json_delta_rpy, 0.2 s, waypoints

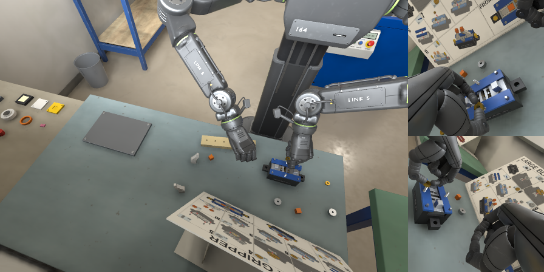R 526 -134 80, 13 18 -97, 69 69 22, 0, tips 15 34 90, 17 43 91, 6 36 58, -9 35 51, -18 34 47. L 484 -2 63, -7 -1 -100, -97 -23 7, 3, tips 15 -27 90, 15 -49 91, 6 -37 54, -9 -35 48, -18 -35 44. Base. Camera 855 -162 677, -52 -17 -84, -30 95 -1

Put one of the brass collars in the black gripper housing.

{"right": {"position": {"x": 0.1, "y": 0.3, "z": -0.1}, "thumb": {"thumb_x": -0.4, "thumb_y": 1.4, "thumb_z": -0.7}, "index": {"index_x": -0.3, "index_y": -1.0, "index_z": -0.8}, "middle": {"middle_x": 0.0, "middle_y": 0.0, "middle_z": -0.1}, "ring": {"ring_x": 0.0, "ring_y": 0.1, "ring_z": -0.2}, "little": {"little_x": 0.2, "little_y": 0.1, "little_z": 0.1}}, "left": {"position": {"x": 2.7, "y": 2.5, "z": -0.2}, "rotation": {"roll": 0.5, "pitch": 0.1, "yaw": 1.0}, "grip": 0.00, "thumb": {"thumb_x": -0.3, "thumb_y": -3.3, "thumb_z": -1.3}, "index": {"index_x": 0.5, "index_y": 3.9, "index_z": -1.9}, "middle": {"middle_x": 0.0, "middle_y": 0.0, "middle_z": 0.5}, "ring": {"ring_x": 0.2, "ring_y": 0.1, "ring_z": -0.1}, "little": {"little_x": 0.7, "little_y": 0.4, "little_z": 0.4}}, "base": {"forward": 0.1, "left": 0.0, "turn_left": 0.0}}
